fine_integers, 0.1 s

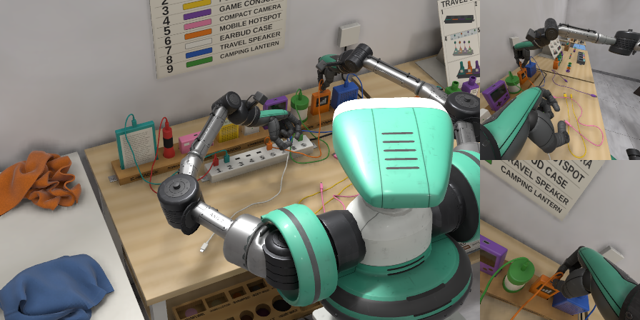R 751 -263 133, 17 6 -98, 98 -6 16, 0, tips 15 38 124, 17 54 126, 6 45 63, -10 43 56, -22 41 51. L 501 -35 169, -60 -36 -71, -50 87 -1, 10, tips 17 -29 106, 17 -65 108, 7 -43 74, -10 -40 66, -22 -39 60. Base. Camera -654 649 1324, 67 -31 -67, -41 -91 1
75064,-26277,13275,22257,20976,2481,0,1517,3759,12433,1652,5438,12578,636,4474,6281,-990,4340,5564,-2172,4130,5079,50133,-3488,16941,6146,-22993,2600,1042,1724,-2893,10634,1740,-6537,10791,650,-4334,7380,-970,-4013,6591,-2168,-3904,5963,0,0,0

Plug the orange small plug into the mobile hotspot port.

75102,-26312,12860,22255,20976,2479,16,1699,5940,11584,2081,3010,11409,632,4486,6340,-1002,4365,5540,-2130,4104,5145,50114,-3486,16920,6145,-22990,2600,1043,1737,-2810,10625,1735,-6505,10778,649,-4383,7358,-972,-3967,6565,-2153,-3903,5969,0,5,0
